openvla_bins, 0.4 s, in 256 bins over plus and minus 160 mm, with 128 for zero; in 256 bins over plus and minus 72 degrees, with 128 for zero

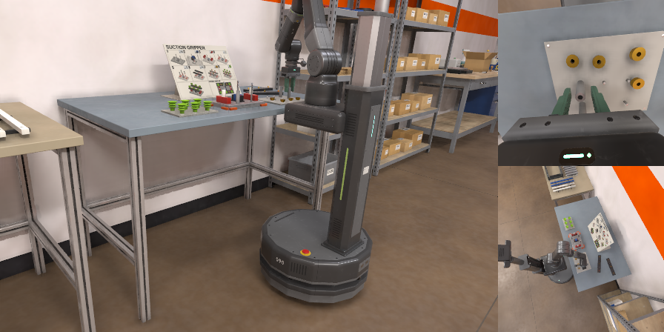R 221 -418 1977, -5 94 33, -71 20 -67, 38. Base. Camera 1153, 5 -94 -33

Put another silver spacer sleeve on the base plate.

128 128 128 128 128 128 0 128 128 128
